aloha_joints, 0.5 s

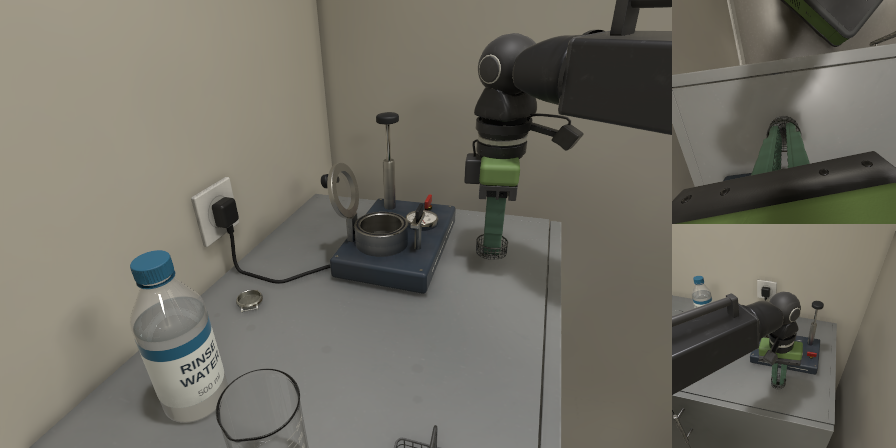R joints 81 175 0 -90 -41, 161 -686 889, 0 0 -100, 63 77 0, 10. Torso joints 645. Camera 554 -229 1239, -27 -84 -47, -93 35 -9
[1.410, 0.175, 0.000, -1.573, -0.723, 0.09, 0.645]

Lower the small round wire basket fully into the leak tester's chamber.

[1.411, 0.176, 0.000, -1.574, -0.723, 0.12, 0.704]
